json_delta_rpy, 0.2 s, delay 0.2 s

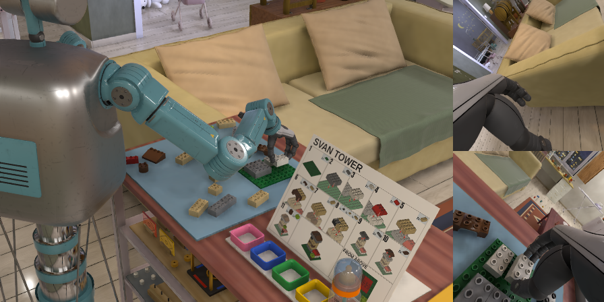R 467 -552 858, -1 1 -100, 77 -64 -1, 42, tips 15 17 124, 20 74 125, 4 74 125. L 625 161 947, 0 0 -100, -100 0 0, 73, tips 15 -3 124, 21 -91 125, 4 -91 125. Base. Camera -1199 -839 1852, 83 23 -50, 27 -96 1

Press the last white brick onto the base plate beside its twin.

{"right": {"grip": 0.28}}
